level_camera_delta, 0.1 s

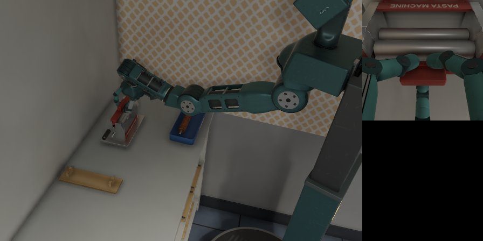R -195 893 1199, -35 93 12, -68 -17 -72, 20, tips 0 -14 149, 13 7 149, -22 13 153. Base. Camera 1025, 3 62 78, 100 -5 0

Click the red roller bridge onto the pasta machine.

R500500500500500501485t500510494i484491490m527485485
